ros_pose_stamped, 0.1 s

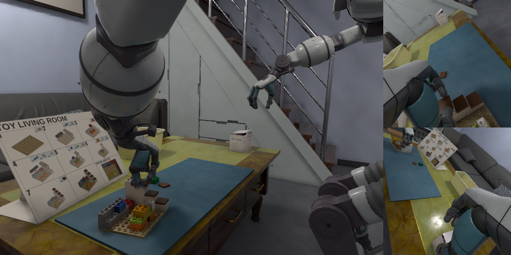R 542 -458 276, 0 0 -100, 70 71 0, 50, tips 22 23 153, 30 93 155, 6 93 154. L 611 358 86, 3 1 -100, -29 96 0, 13, tips 24 -34 134, 27 -80 136, 9 -55 80. Camera 105 865 369, 55 -82 -16, -83 -56 1
right_pose: {position: {x: 0.5425, y: -0.4584, z: 0.2763}, orientation: {x: 0.380, y: 0.925, z: 0.001, w: 0.001}}
right_gripper: {position: 0.0499}
right_thumb: {thumb_x: 0.0217, thumb_y: 0.0227, thumb_z: 0.1531}
right_index: {index_x: 0.0298, index_y: 0.0930, index_z: 0.1548}
right_middle: {middle_x: 0.0059, middle_y: 0.0930, middle_z: 0.1544}
left_pose: {position: {x: 0.6106, y: 0.3581, z: 0.0863}, orientation: {x: -0.147, y: 0.989, z: 0.004, w: 0.016}}
left_gripper: {position: 0.0129}
left_thumb: {thumb_x: 0.0243, thumb_y: -0.0341, thumb_z: 0.1338}
left_index: {index_x: 0.0266, index_y: -0.0799, index_z: 0.1355}
left_middle: {middle_x: 0.0087, middle_y: -0.0550, middle_z: 0.0803}

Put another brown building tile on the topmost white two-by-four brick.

right_pose: {position: {x: 0.5425, y: -0.4584, z: 0.2762}, orientation: {x: 0.380, y: 0.925, z: 0.001, w: 0.001}}
right_gripper: {position: 0.0496}
right_thumb: {thumb_x: 0.0217, thumb_y: 0.0230, thumb_z: 0.1531}
right_index: {index_x: 0.0298, index_y: 0.0932, index_z: 0.1549}
right_middle: {middle_x: 0.0058, middle_y: 0.0929, middle_z: 0.1544}
left_pose: {position: {x: 0.6114, y: 0.3581, z: 0.0853}, orientation: {x: -0.151, y: 0.988, z: 0.004, w: 0.012}}
left_gripper: {position: 0.0000}
left_thumb: {thumb_x: 0.0248, thumb_y: -0.0382, thumb_z: 0.1325}
left_index: {index_x: 0.0271, index_y: -0.0761, index_z: 0.1342}
left_middle: {middle_x: 0.0087, middle_y: -0.0548, middle_z: 0.0815}
